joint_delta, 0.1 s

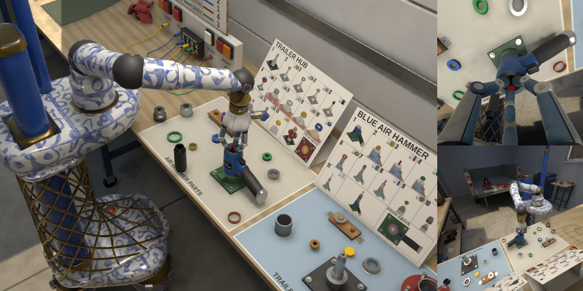R joints 95 67 69 91 115 -74 -47, 345 -413 147, -6 2 -100, -83 -56 4, 9, tips 0 -10 146, 11 7 147, -13 7 146. Torso joints 591. Base. Camera -378 -1334 1231, 43 60 -68, 81 -58 0

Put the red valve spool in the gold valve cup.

R499500500497501499499501t500499500i501501500m499501500 B500500500
